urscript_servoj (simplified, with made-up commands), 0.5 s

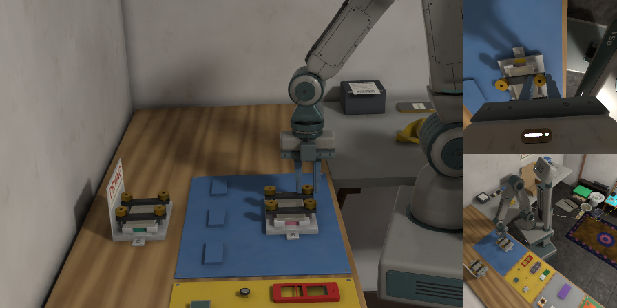R joints -15 3 -7 142 1 35 82, 345 41 857, 0 0 -100, -97 -26 0, 25. Torso joints 416. Camera 40 1336 1484, 32 -87 -38, -94 -33 -5
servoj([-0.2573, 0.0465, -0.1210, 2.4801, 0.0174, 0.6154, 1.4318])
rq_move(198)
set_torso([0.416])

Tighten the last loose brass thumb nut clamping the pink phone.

servoj([-0.2796, 0.0449, -0.1421, 2.4823, 0.0193, 0.6106, 2.0262])
rq_move(221)
